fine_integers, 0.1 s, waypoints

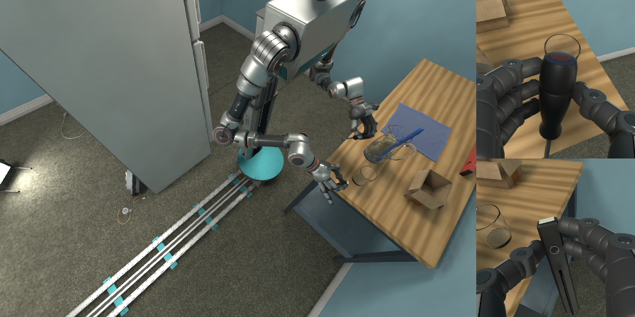R 544 -257 1090, 82 36 -44, 39 -92 -4, 14, tips 0 -18 144, 23 11 146, 0 14 146, -23 86 142. L 489 42 1098, 78 -33 -53, -39 -92 1, 26, tips 0 23 145, 23 -20 147, 0 -21 146, -23 -20 146. Base. Camera 449 -791 1855, -32 35 -88, 69 72 3
54440,-25693,109035,-24363,-4625,-15040,1411,0,-1786,14402,2303,1082,14578,0,1396,14607,-2303,8618,14176,48907,4182,109786,25327,-5085,14113,2634,0,2285,14460,2303,-1975,14666,0,-2119,14626,-2303,-2017,14614,0,0,0

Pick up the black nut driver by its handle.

56130,-20311,110050,-24224,-4707,-15004,80,0,222,13500,2303,-230,13967,0,-693,13616,-2303,8612,14180,48919,4204,109715,25336,-5157,14035,1190,0,76,13560,2303,-680,14265,0,-834,14228,-2303,-745,14147,-17,16,-5
